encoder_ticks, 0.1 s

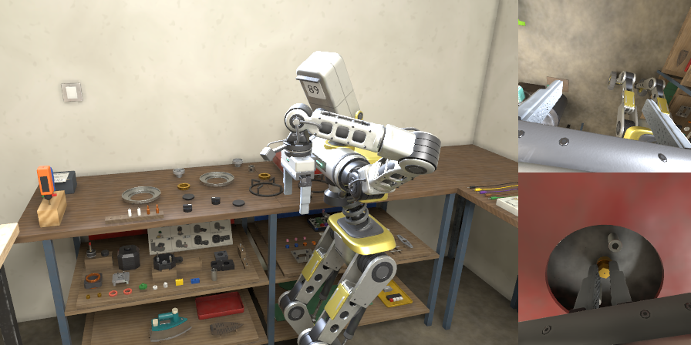R joints 99 127 -99 44 -93 85 68, -94 -758 44, 0 0 -100, -49 87 0, 14. L joints 1 124 26 106 131 -101 28, 321 346 344, 0 0 -100, 0 -100 0, 110. Torso joints 375. Base. Camera 673 1278 789, -25 -90 -35, -96 26 1
3177,3497,925,2553,992,3015,2826,14,2054,3462,2339,3251,3536,894,2366,110,375,0,0,2048

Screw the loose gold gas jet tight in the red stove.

3205,3500,935,2554,956,3024,3133,12,2054,3457,2336,3258,3532,899,2369,110,378,0,0,2048
